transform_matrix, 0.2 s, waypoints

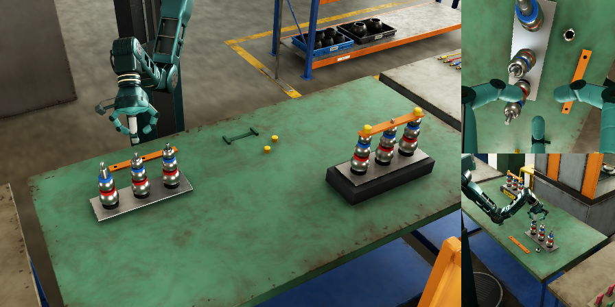R 276 -448 1007, 4 -5 -100, -71 71 -6, 45, tips 0 -31 136, 26 15 136, -27 15 137. Base. Camera 1148 -1167 1806, -47 63 -62, 80 60 0
matrix: -0.707 -0.706 0.037 0.276 -0.707 0.706 -0.047 -0.448 0.007 -0.059 -0.998 1.007; gripper: 0.045; thumb: 0.000 -0.031 0.136; index: 0.026 0.015 0.136; middle: -0.027 0.015 0.137
base: 0.000 0.000 0.000

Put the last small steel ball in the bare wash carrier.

matrix: -0.809 -0.585 0.050 0.236 -0.587 0.805 -0.085 -0.475 0.010 -0.098 -0.995 0.993
